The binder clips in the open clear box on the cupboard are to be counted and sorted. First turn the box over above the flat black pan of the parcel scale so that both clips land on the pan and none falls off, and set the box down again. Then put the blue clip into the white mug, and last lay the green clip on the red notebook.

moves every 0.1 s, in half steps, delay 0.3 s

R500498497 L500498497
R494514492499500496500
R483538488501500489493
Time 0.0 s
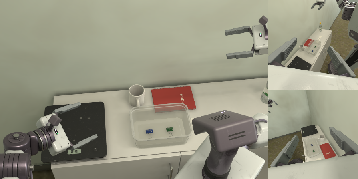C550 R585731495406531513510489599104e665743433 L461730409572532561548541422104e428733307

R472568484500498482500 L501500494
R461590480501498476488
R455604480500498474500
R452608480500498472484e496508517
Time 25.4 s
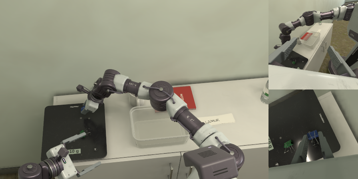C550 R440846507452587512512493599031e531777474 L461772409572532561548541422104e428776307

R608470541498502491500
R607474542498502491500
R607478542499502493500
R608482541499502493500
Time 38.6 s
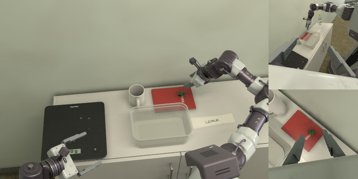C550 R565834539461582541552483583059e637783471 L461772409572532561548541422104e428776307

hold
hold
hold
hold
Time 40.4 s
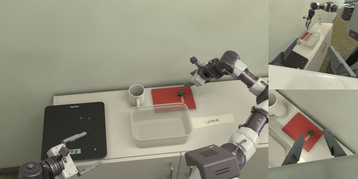C550 R565833539461581543552481583062e638783471 L461772409572533561548541422104e428776307

done
